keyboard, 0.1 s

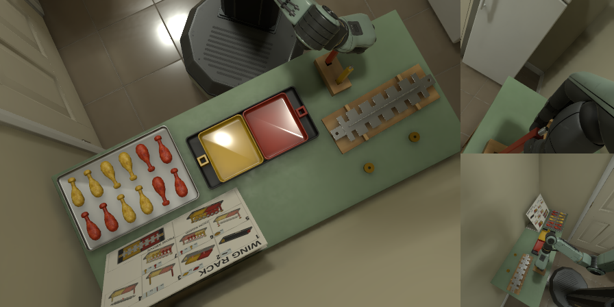R 272 998 398, 0 100 0, 95 0 32, 0, tips 20 43 148, 22 70 150, 8 52 77, -14 50 69. Base. Camera 2028, -1 99 12, 100 1 0

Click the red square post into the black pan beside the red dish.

> a5 s11 k1 e6
